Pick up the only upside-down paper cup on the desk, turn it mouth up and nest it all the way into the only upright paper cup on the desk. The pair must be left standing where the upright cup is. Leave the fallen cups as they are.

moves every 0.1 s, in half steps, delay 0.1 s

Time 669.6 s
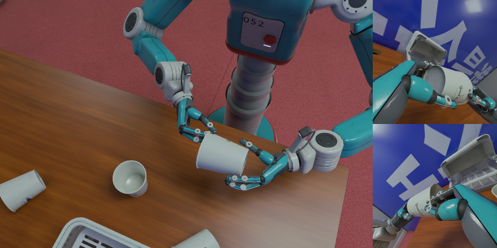C564 R501630310584499446446500416000t510525582i514534583m503533582r492529581l482530572e462644392 L512632297408500538538500592063t510508581i514431582m503430583r491430580l481431568e596635330

R500498502501500502500 L527498492
R496498501502500507500 L538496489
R487498501505500514500e486486497 L546496489
R481498501507500520500e482480498 L552494488
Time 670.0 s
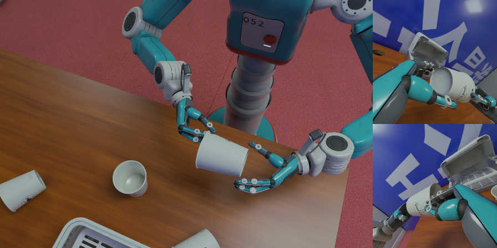C564 R500630310584501446446500416000t510524582i515534583m503533582r492530581l482531572e461643391 L517632295407500538538500593063t510508581i514431582m503430583r491430580l481431568e598636332

R477496500510500525500e477470494 L556492489
R473498499511502530500e471462493 L557490494
R471498499512502534500e471458491 L554488499
R469496498514500534500 L547488503
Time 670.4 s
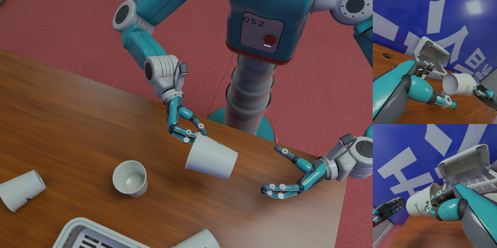C564 R496630309582520447446496416000t510524582i515534583m503533582r492530581l482531572e456638391 L529631293407500538538500593063t510508581i514431582m503430583r491430580l481431568e604634336

R469496498514500534500 L536488505
R469498498512502534500i499497499r500499499l501500500 L525490506e508502510
R471500499512502534500 L515494506
R473500499514500534500
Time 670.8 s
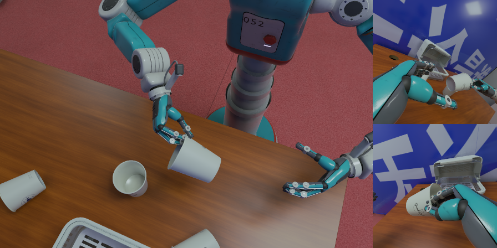C564 R489630308573545449447491416000t510524582i514534583m503533582r492530581l482531572e451629390 L537628293408500538538500592063t510508581i514431582m503430583r491430580l481431568e608633339

R474500498514500534500 L501498504
R474500498514502534500
R474500498514502534500
R474500498512500534500
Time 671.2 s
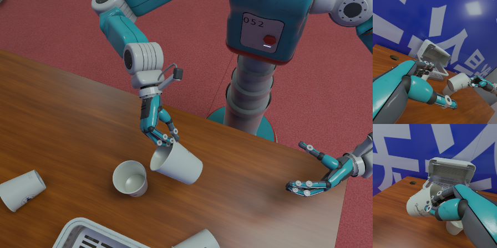C564 R483631308559567455450486415000t510525582i514535583m503533582r492530581l483531572e450623387 L538628293407500538538500593063t510508581i514431582m503430583r491430580l481431568e608633340

R474502498512500534500
R474502498514502534500
R476502496514502534500
R478502497514500534500
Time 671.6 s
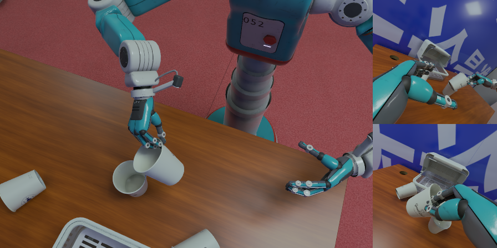C564 R476632307539584462453482413000t510525582i514535583m503533582r492530581l483531572e449620384 L538628293408500538538500592063t510508581i514431582m503430583r491430580l481431568e608633340

R478504497512500534500
R476504496512502534500e503482480
R476506496514502534500
R476506496514502534500
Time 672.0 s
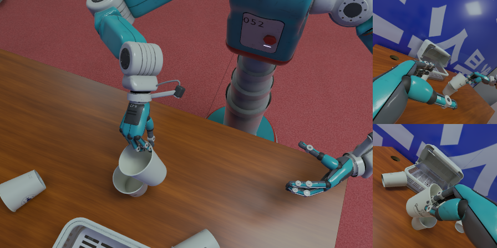C564 R471634305516594470457479412000t510525582i514535583m503533582r492530581l483531572e450617380 L538628293408500538538500592063t510508581i514431582m503430583r491430580l481431568e608633340

R481506495513500532500
R483504496510500527500
R486504499507500520500
R490502499506500516500
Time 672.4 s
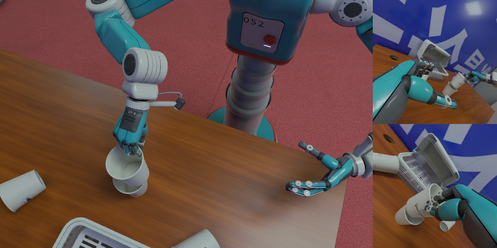C564 R466635304494598479462478410000t510525582i514535583m503533582r492530581l483531572e451615376 L538628293408500538538500592063t510508581i514431582m503430583r491430580l481431568e608633340

R496500501504500509500
hold
hold
R497512503500500502500
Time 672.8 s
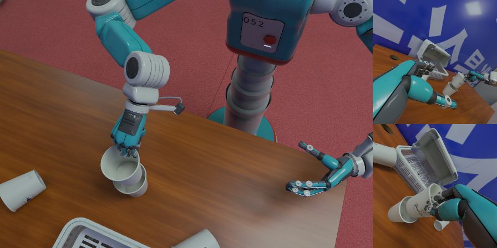C564 R464636304486597482463478410000t510525582i514535583m503533582r492530581l483531572e452615375 L538628293408500538538500592063t510508581i514431582m503430583r491430580l481431568e608633340

R493526502t498505499i500496499r501498499l499500500
R495536503
R497544503502500500500
R500548502
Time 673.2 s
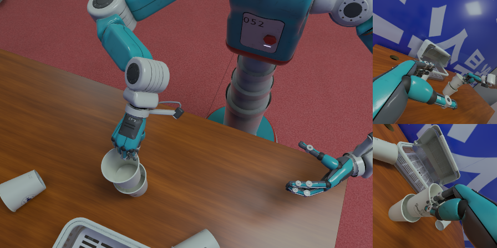C564 R463641304485597482464478410000t510524582i514535583m503533582r492530581l482531572e452617375 L538628293408500538538500592063t510508581i514431582m503430583r491430580l481431568e608633340

R501548502
R501544502t500506498r500499499
R499536504
R499526504
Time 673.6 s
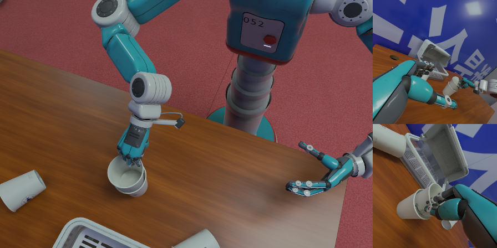C564 R463651304485597483464479409000t510524583i514534583m503533582r492530580l482532572e452621376 L538628293408500538538500592063t510508581i514431582m503430583r491430580l481431568e608633340

R500518502
R501512502
R501508502
hold
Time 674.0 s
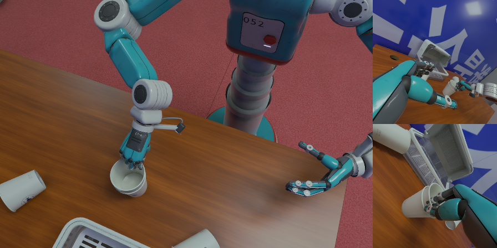C564 R463655304485597483464479409000t510524582i514534583m503533582r492530580l482532572e453623376 L538628293408500538538500592063t510508581i514431582m503430583r491430580l481431568e608633340

hold
Rr500500499l501499500
hold
hold
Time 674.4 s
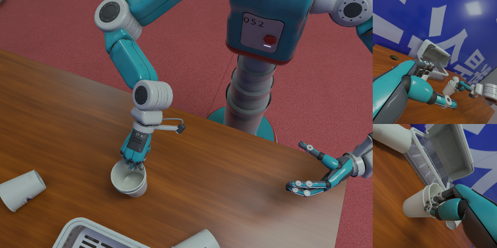C564 R463656304485597483464479409000t510524582i514534583m503533582r492530580l482532572e453623376 L538628293408500538538500592063t510508581i514431582m503430583r491430580l481431568e608633340

Rt500503499i500499500r500500501
Rt500499500i500501500l499500500
Rt500498500i500502500m500502500r500502500l501500499
Rt500496500i500506501m500505500r500504500l500503499
Rt500492499i501513500m500510500r500514501l499513500
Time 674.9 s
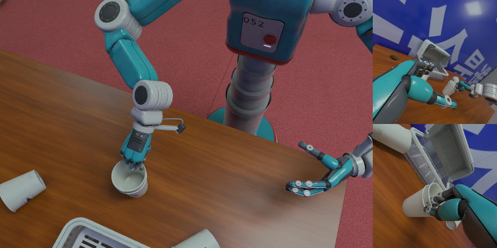C564 R463656304485597483464479409001t510522583i514534583m503533582r492531580l483531572e453623376 L538628293408500538538500592063t510508581i514431582m503430583r491430580l481431568e608633340

Rt500494499i500514500r500512501l498512501
Rt500498500i500509500m500506501r500508500l499508500
Ri499501499r500503499l500505500
R501494504
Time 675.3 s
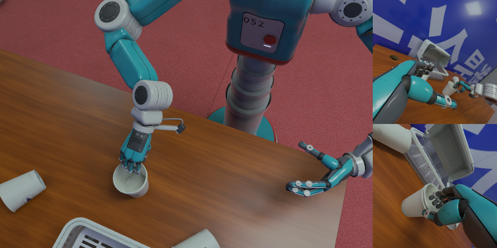C564 R463656304485597483464479409018t510516582i514546584m503543582r492543581l482543572e453623376 L538628293408500538538500592063t510508581i514431582m503430583r491430580l481431568e608633340

R501484504m500501500
R502470507
R505456512
R509440521t500489500i500511500m500511500r500510500l500511500
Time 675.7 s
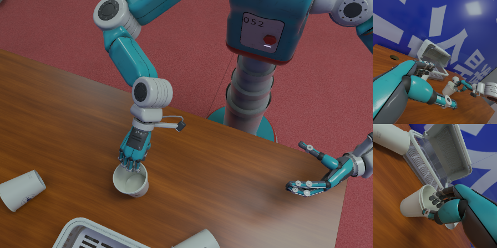C564 R463653304485597483464479409017t510517582i514544583m503544583r492544580l482545572e453622376 L538628293408500538538500592063t510508581i514431582m503430583r491430580l481431568e608633340

R513426530t500478500i500522500m500523500r500519501l499518498
R515428539t500476499i500522500m500523500r501519501l498520496
R516438543m500516499r500514499l500513495
R513456540i500506498r500510499
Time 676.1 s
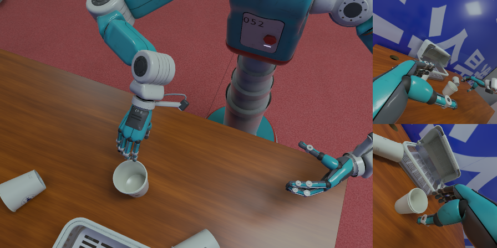C564 R466639310485597483464479409054t510499583i514563583m502563583r492561582l481562571e450616379 L538628293408500538538500592063t510508581i514431582m503430583r491430580l481431568e608633340

R510472533i500502499r500506499
R507484522
hold
hold
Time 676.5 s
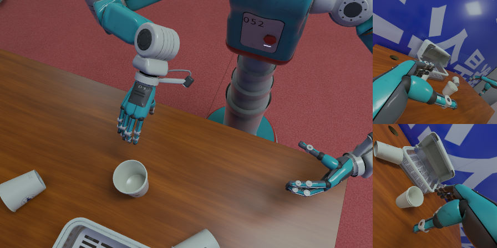C564 R468632317485597483464479409063t510492581i514569582m502570582r492570580l482568567e449613382 L538628293408500538538500592063t510508581i514431582m503430583r491430580l481431568e608633340

hold
hold
hold
hold
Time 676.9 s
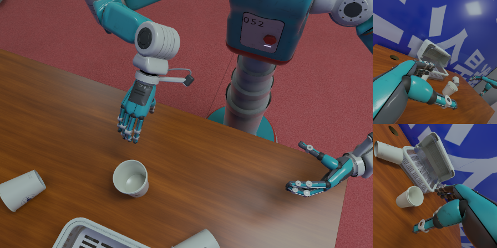C564 R468632317485597483464479409063t510492581i514569582m502570582r492570580l482568567e449613382 L538628293408500538538500592063t510508581i514431582m503430583r491430580l481431568e608633340

hold
hold
hold
hold
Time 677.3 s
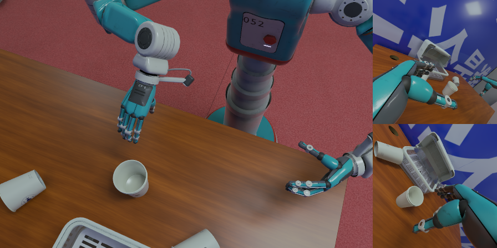C564 R468632317485597483464479409063t510492581i514569582m502570582r492570580l482568567e449613382 L538628293408500538538500592063t510508581i514431582m503430583r491430580l481431568e608633340

done
